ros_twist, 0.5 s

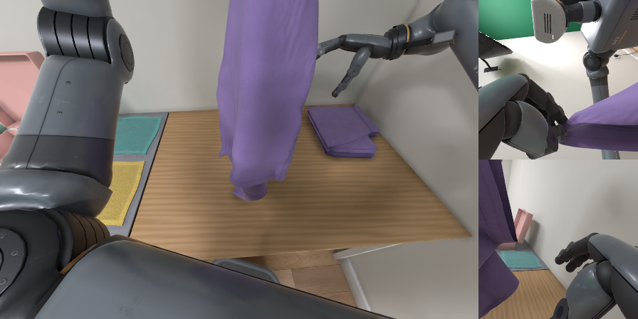R 590 -91 322, -27 53 -80, 38 83 42, 90, tips 17 -7 123, 28 100 125, 6 100 124, -17 100 121. L 395 56 636, 31 -76 -57, 93 37 0, 0, tips 18 -46 120, 25 -60 125, 6 -57 125, -13 -51 121. Base. Head 14 52. Camera 123 18 520, 60 15 -79, 24 -97 0

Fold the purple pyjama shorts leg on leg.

right_twist: {linear: {x: -0.004, y: 0.030, z: 0.031}, angular: {x: -0.20, y: -0.33, z: 0.45}}
right_gripper: {position: 0.090}
right_thumb: {thumb_x: 0.000, thumb_y: 0.000, thumb_z: 0.000}
right_index: {index_x: 0.000, index_y: 0.000, index_z: 0.000}
right_middle: {middle_x: 0.000, middle_y: 0.000, middle_z: 0.000}
right_ring: {ring_x: 0.000, ring_y: 0.000, ring_z: 0.000}
left_twist: {linear: {x: 0.000, y: 0.000, z: 0.000}, angular: {x: 0.00, y: 0.00, z: 0.00}}
left_gripper: {position: 0.000}
left_thumb: {thumb_x: 0.000, thumb_y: 0.000, thumb_z: 0.000}
left_index: {index_x: 0.000, index_y: 0.000, index_z: 0.000}
left_middle: {middle_x: 0.000, middle_y: 0.000, middle_z: 0.000}
left_ring: {ring_x: 0.000, ring_y: 0.000, ring_z: 0.000}
cmd_vel: {linear: {x: 0.000, y: 0.000}, angular: {z: 0.000}}
head: {pan: 0.00, tilt: 0.00}
